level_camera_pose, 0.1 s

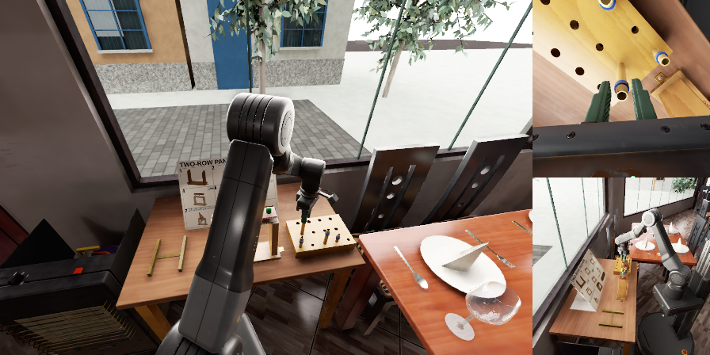R 156 617 583, 0 100 0, -54 0 -84, 25. Base. Camera 766, 0 59 81, 100 0 0
R539654396500600500446500416025 B500500500

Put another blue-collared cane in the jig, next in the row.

R539654396500600500446500416009
